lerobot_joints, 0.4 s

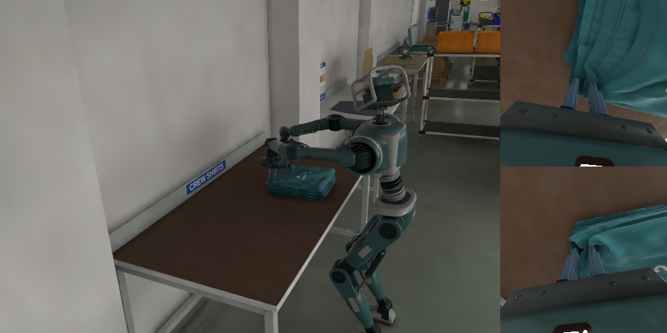R joints 88 17 -99 52 -86 80 118, 614 -150 887, 3 1 -100, -99 -11 -3, 19. L joints 88 8 -100 52 -87 80 -39, 592 59 886, 3 1 -100, -99 -11 -3, 19. Torso joints 379. Base. Camera -443 1996 1829, 48 -80 -37, -86 -50 -5
{"right_j1.pos": 87.9, "right_j2.pos": 17.2, "right_j3.pos": -99.0, "right_j4.pos": 51.8, "right_j5.pos": -86.3, "right_j6.pos": 79.5, "right_j7.pos": 118.3, "right_grip.pos": 17, "left_j1.pos": 88.0, "left_j2.pos": 7.7, "left_j3.pos": -99.5, "left_j4.pos": 52.3, "left_j5.pos": -87.0, "left_j6.pos": 80.0, "left_j7.pos": -38.9, "left_grip.pos": 17, "t1.pos": 378.5, "forward.pos": 0.0, "left.pos": 0.0, "turn_left.pos": 0.0}

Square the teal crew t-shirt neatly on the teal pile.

{"right_j1.pos": 87.7, "right_j2.pos": 17.4, "right_j3.pos": -99.1, "right_j4.pos": 52.2, "right_j5.pos": -86.4, "right_j6.pos": 79.3, "right_j7.pos": 118.5, "right_grip.pos": 17, "left_j1.pos": 87.8, "left_j2.pos": 7.8, "left_j3.pos": -99.6, "left_j4.pos": 52.4, "left_j5.pos": -87.1, "left_j6.pos": 79.8, "left_j7.pos": -38.8, "left_grip.pos": 17, "t1.pos": 378.5, "forward.pos": 0.0, "left.pos": 0.0, "turn_left.pos": 0.0}
